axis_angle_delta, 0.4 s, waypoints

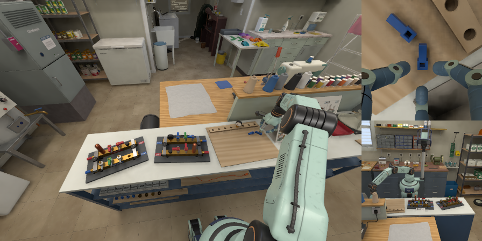R 510 -424 58, 0 0 -100, 41 -91 0, 35, tips 0 -26 146, 22 13 146, -22 13 146. Base. Head -6 47. Camera 51 201 715, 68 -7 -73, -11 -99 0

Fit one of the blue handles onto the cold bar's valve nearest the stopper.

position: 0.2 0.2 -3.5; rotation: -0.68 -0.56 -0.48 0.7; gripper: 3.5; thumb: 0.0 0.0 0.0; index: 0.0 0.0 0.0; middle: 0.0 0.0 0.0
head: -0.1 0.0
